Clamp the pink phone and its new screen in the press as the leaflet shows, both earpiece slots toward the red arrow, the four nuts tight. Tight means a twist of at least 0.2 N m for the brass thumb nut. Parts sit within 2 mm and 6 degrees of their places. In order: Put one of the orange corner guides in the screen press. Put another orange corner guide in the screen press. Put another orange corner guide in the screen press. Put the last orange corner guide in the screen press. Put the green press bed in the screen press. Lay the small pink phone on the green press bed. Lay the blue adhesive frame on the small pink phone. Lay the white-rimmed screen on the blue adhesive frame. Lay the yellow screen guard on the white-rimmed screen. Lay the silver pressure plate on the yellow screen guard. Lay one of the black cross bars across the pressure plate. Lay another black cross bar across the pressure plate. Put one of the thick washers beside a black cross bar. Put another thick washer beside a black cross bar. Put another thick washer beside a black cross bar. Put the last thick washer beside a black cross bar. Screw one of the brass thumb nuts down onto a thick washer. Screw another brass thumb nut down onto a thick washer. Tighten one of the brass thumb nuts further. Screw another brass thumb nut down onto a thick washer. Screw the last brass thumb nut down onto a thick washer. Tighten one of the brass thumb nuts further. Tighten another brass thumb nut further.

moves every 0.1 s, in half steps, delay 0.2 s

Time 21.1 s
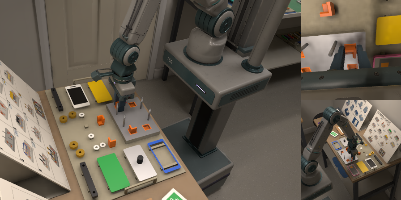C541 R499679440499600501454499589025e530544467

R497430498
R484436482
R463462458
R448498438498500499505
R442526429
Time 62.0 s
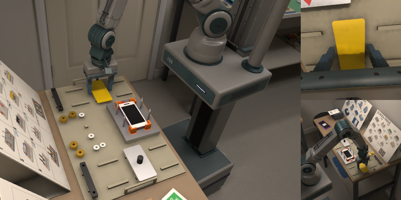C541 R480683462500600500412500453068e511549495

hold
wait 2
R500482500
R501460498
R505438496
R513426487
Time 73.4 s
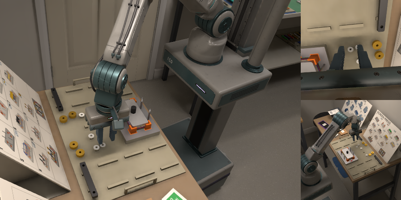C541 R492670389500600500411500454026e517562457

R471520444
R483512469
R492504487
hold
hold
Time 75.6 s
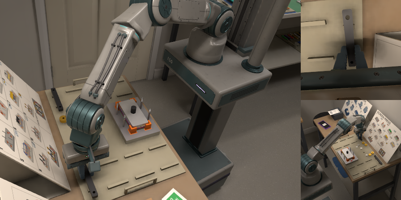C541 R483683370501600500412500453015e513586442

R537460552500542500500
R544466564502552501500
R548472569503556499500
R548478569501558498500
R548478572501558498500
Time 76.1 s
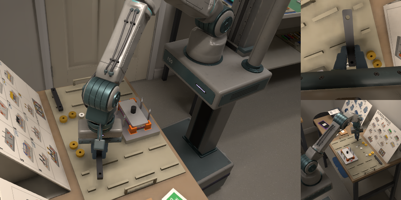C541 R491673382499600500401499486015e518569449

R548478572500556500500
R549478570500556500500
R549478570501558498500
R546478570501558498500
R546478570500556500500
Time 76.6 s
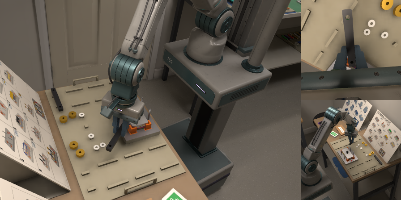C541 R504667401499600499408500539015e529550458

R548480569500556500500
R546486568500556500500
R542494563500552500500
R531508547501536498500
R518518527501520498500
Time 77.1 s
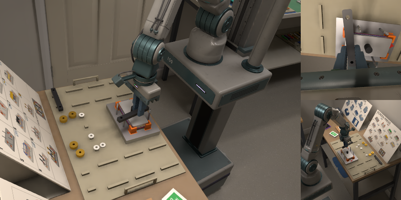C541 R516663420499600499441500581015e543537467

R505516511502510501500
hold
R503500499500500500500
R500500500
hold
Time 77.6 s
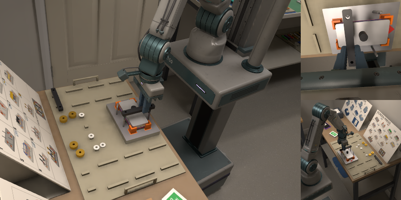C541 R519665425499600500454499589015e546535468

R498500499
R499504497
R499508497
R498512499
R500516500
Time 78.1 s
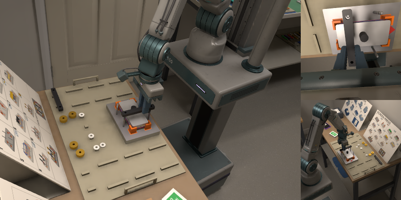C541 R519666425499600500453500588015e545535468

R500522500
R500524500
R500524500
R500516500
R500512500
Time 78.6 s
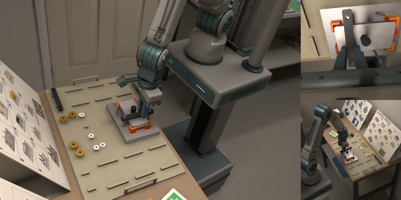C541 R519671425499600500453499589015e543538464

hold
R500502500
hold
hold
R500502500500500500510
R500502500500500500506
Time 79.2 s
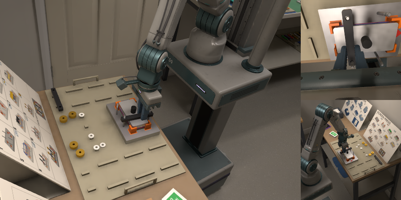C541 R519673425499600500453500589015e542539463

hold
hold
R500488500
R500470500
R495452504500504500500
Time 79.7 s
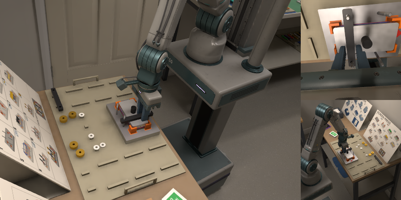C541 R519673425499600500453500589021e542539463

R485442504500510500500
R463450508500522500500
R438474513500538500500
R418498517498550499505
R410514518498554499500e455522496
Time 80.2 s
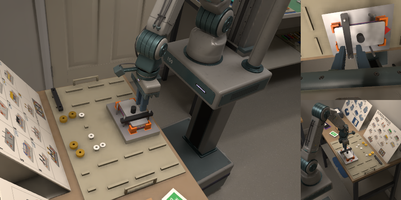C541 R515662426499600500461500592021e546534470

R410520518500556500500
R410522521500556500500
R412522520500554500500
R410522518499554502500
R410522518499556502500
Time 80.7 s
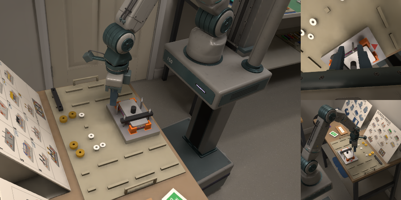C541 R492665430500600500510500600026e535540468

R412522520500556500500
R412520520500556500500
R410522518499556502500
R412522520499554502500
R414522519500552500500
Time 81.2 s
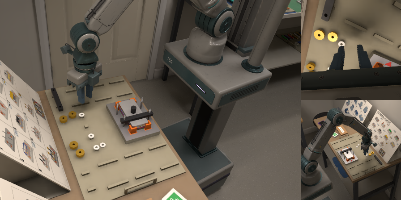C541 R468670435500600500558500581026e523551464

R428518516500544500500
R449514511499532502500
R471508507499520502500
hold
R497500501
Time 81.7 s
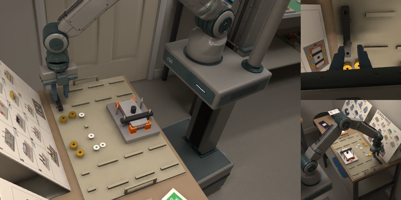C541 R448675439499600500587501549026e513563461

hold
hold
R499512497501500498500
R498524496
R499532497501500498500
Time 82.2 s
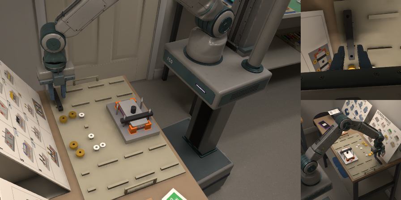C541 R446676440499600500589501546026e512564461

R500528500
R500516500
hold
hold
R502500501500500500482
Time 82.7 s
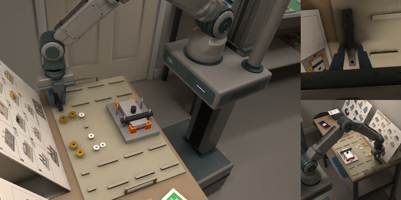C541 R446682439500600500589500546026e510568460

hold
hold
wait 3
R504484501500496500500
R517468500500488500500
R540460498500472500500
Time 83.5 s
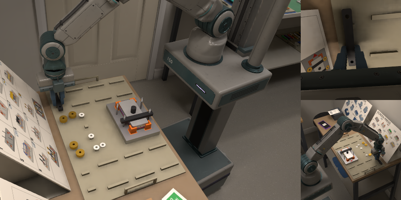C541 R446682439500600501589500546015e510568460

R563462500500458500500
R577466497500448500500
R583472499501444498500
R584478497501442498500
R583478499498442499500
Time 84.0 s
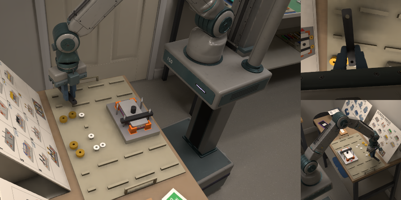C541 R458673439499600500571500570015e518556463

R583478499498442499500
R585478500501444498500
R584478497501444498500
R585478495500442500500
R586478498500442500500
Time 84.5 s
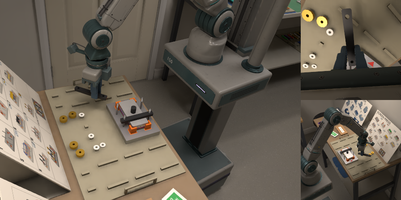C541 R481668439500600500525500597015e529543469

R585480500500444500500
R580486499501446498500
R574494497501448498500
R556508497498462499500
R533520498498478499500
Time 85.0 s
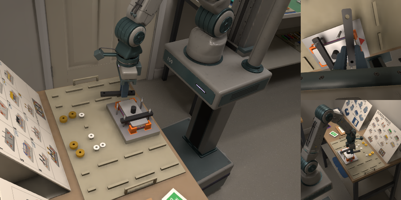C541 R504663439500600500472500596015e541534475

R513516499
hold
hold
hold
R499502502
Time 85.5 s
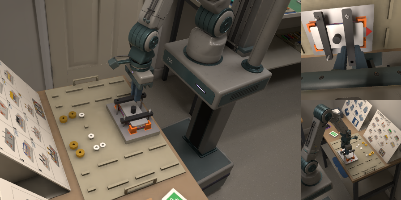C541 R512665438500600500454500589015e542533475

R502504501
R502508501
R500512500
R500518500
R500522500
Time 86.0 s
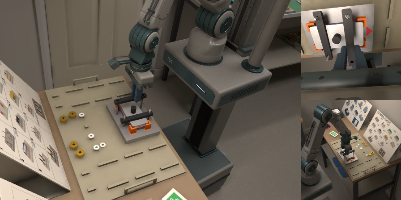C541 R512666438500600500454501589015e542534475

R500524500
R502522501
R500516500
R500510500
hold
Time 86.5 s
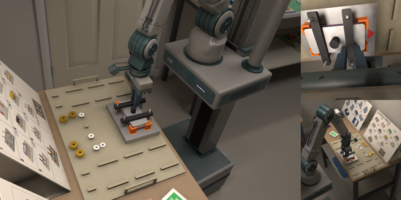C541 R512672438500600500454500589015e539537471

hold
hold
hold
R500500500500500500510
R500500500500500500506
hold
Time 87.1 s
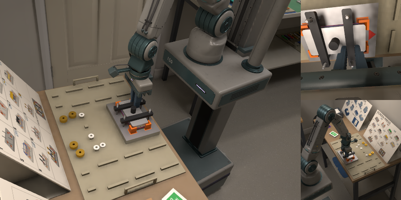C541 R512673438500600500454500589015e538537471

hold
R500490500
R500472500
R493460488
R479458466500496500500
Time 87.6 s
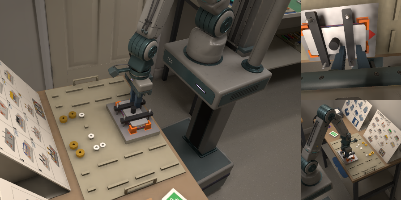C541 R512673438500600500454500589021e538537471

R462470438500494500500
R448486413500494500500e471528468
R441498399500492500507e458544455
R438504395500492500500e457552446
R442518400500492500500e457560442
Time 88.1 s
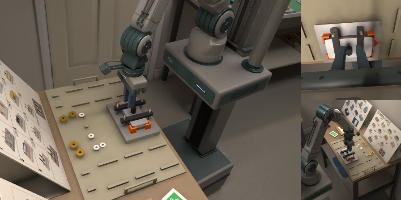C541 R505664426500600500451500587021e538538470

R447538411499492502500e457568442
R459550433
R479550464499498502500
R493538488
R498518499
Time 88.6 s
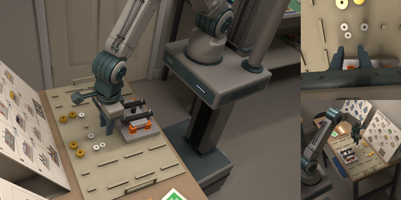C541 R491671401500600500445500584028e527554455

hold
hold
hold
hold
R500514500
R500528500
